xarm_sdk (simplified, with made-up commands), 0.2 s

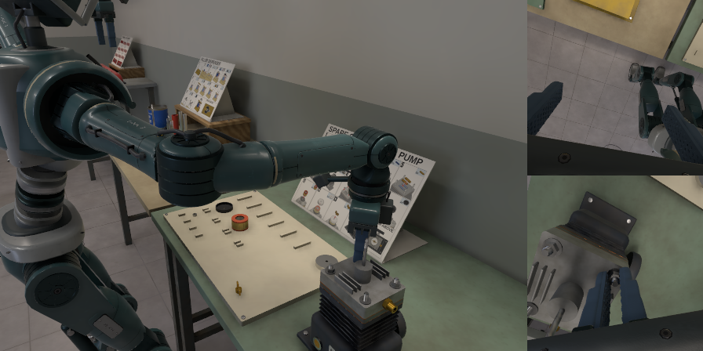R 398 -605 193, 0 0 -100, 82 57 0, 12. L 282 396 512, 0 0 -100, 0 -100 0, 110. Base. Camera -95 -960 605, 55 73 -40, 80 -60 0
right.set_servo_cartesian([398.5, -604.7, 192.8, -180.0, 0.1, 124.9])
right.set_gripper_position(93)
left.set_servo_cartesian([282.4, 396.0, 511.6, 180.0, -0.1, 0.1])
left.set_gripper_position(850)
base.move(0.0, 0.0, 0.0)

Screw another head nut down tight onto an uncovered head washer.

right.set_servo_cartesian([398.6, -604.6, 190.8, -180.0, 0.1, 98.0])
right.set_gripper_position(1)
left.set_servo_cartesian([282.7, 395.5, 511.9, 180.0, -0.1, 0.0])
base.move(-0.1, -0.2, 0.0)
